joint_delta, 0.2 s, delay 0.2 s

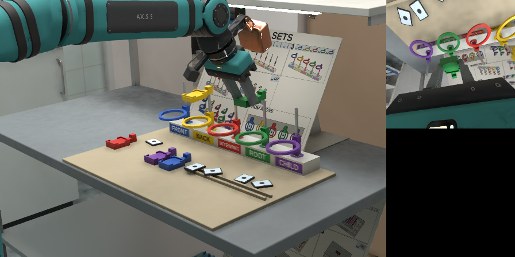R joints -27 -3 100 -4 54 7, 667 291 170, 46 17 -87, -35 94 0, 38. Camera 92 -961 545, 32 90 -31, 94 -35 -4

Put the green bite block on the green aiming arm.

R500506501499488501492
